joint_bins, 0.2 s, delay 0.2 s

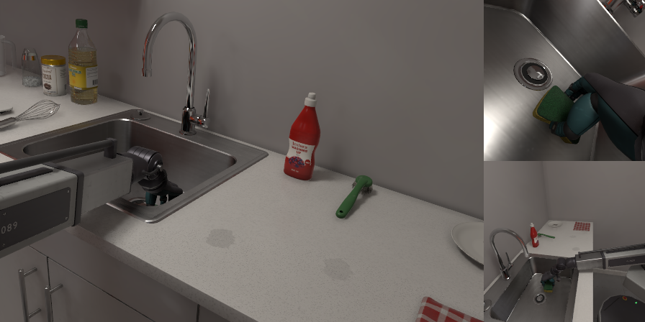R joints -55 80 142 1 -44 -1, 450 603 761, 0 -1 -100, 57 82 -1, 46, tips 17 13 123, 21 75 123, 4 73 124, -12 69 120, -28 69 108. Torso joints 565. Camera 361 -410 1387, 26 88 -40, 97 -24 11

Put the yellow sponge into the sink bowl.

128 128 128 128 128 128 85 128 127 128 128 129 128 128 129 127 128 129 128 128 129 128 128
